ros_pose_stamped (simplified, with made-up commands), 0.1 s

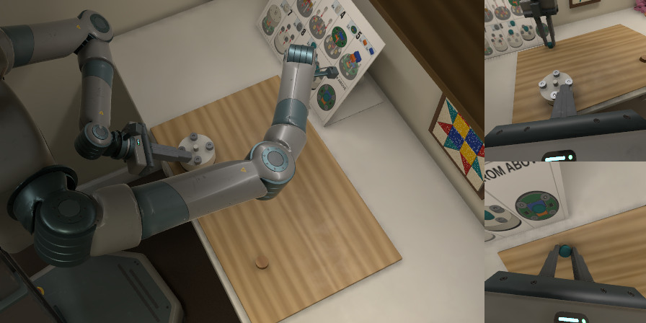R 741 -95 33, -1 0 -100, -60 -80 0, 31. L 433 -23 72, 73 -31 -61, -39 -92 0, 0. Base. Camera 34 -846 1534, 30 42 -86, 79 -61 -2
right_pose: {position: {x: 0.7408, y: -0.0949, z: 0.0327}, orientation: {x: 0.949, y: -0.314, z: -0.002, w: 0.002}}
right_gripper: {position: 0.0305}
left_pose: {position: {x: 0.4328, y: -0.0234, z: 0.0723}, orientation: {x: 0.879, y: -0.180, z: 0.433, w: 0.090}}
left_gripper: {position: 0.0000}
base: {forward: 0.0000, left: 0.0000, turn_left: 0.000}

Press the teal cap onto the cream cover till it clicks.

right_pose: {position: {x: 0.7390, y: -0.0944, z: 0.0564}, orientation: {x: 0.950, y: -0.312, z: -0.003, w: 0.002}}
right_gripper: {position: 0.0224}
left_pose: {position: {x: 0.4328, y: -0.0233, z: 0.0686}, orientation: {x: 0.881, y: -0.181, z: 0.428, w: 0.088}}
